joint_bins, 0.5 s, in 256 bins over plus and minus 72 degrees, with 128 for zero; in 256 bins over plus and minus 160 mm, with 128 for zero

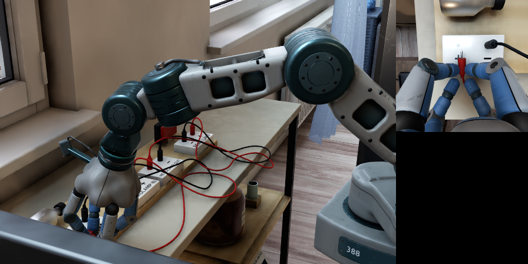R joints -38 96 43 69 11 50 148, 454 -391 53, 6 -31 -95, -81 54 -23, 18, tips 0 -18 157, 19 0 157, 0 19 157, -19 0 157. Torso joints 437. Base. Camera 1024 228 576, -76 -53 -37, -57 82 0

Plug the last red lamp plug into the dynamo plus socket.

96 148 129 146 143 78 134 31 128 128 129 128 128 128 128 128 128 128 128 128 128 128 128 128
